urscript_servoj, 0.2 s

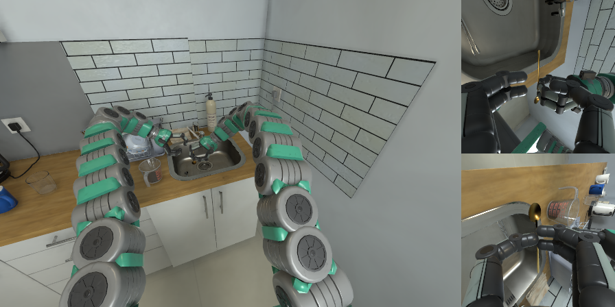R joints -11 18 11 12 37 27 -103, 754 1 251, 1 75 -66, 1 66 75, 0, tips 0 -8 129, 12 6 131, -12 5 131. L joints -15 23 14 3 39 35 86, 804 39 285, 0 -75 -66, 0 -66 75, 30, tips 0 25 130, 12 -23 131, -12 -23 131. Camera 35 -20 797, 78 -19 -60, -23 -97 0
servoj([-0.1971, 0.3170, 0.1876, 0.2170, 0.6374, 0.4713, -1.8000]) # right
rq_move(255) # right
set_thumb([0.000, -0.008, 0.129]) # right
set_index([0.012, 0.006, 0.131]) # right
set_middle([-0.012, 0.005, 0.131]) # right
servoj([-0.2551, 0.3995, 0.2453, 0.0556, 0.6740, 0.6044, 1.4984]) # left
rq_move(194) # left
set_thumb([0.000, 0.025, 0.130]) # left
set_index([0.012, -0.023, 0.131]) # left
set_middle([-0.012, -0.023, 0.131]) # left

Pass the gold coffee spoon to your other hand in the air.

servoj([-0.2031, 0.3156, 0.1932, 0.2161, 0.6489, 0.4793, -1.8110]) # right
rq_move(254) # right
set_thumb([0.000, -0.006, 0.127]) # right
set_index([0.012, 0.003, 0.129]) # right
set_middle([-0.012, 0.002, 0.129]) # right
servoj([-0.2527, 0.4049, 0.2436, 0.0548, 0.7079, 0.6004, 1.4995]) # left
rq_move(195) # left
set_thumb([0.000, 0.024, 0.130]) # left
set_index([0.012, -0.022, 0.131]) # left
set_middle([-0.012, -0.022, 0.131]) # left
